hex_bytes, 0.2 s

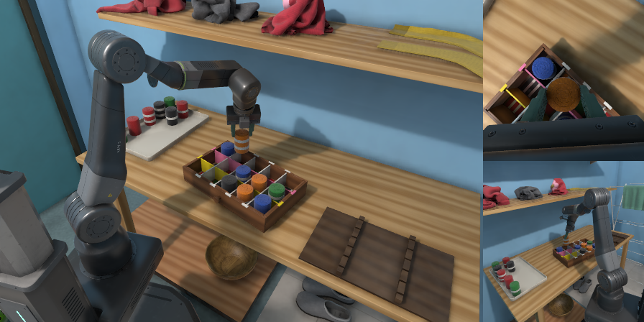R 6 597 973, -4 94 34, 99 0 11, 51. Base. Camera 768, 0 60 80, 100 -1 0

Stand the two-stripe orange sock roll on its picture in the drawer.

7E9804831800800800AC9800800800
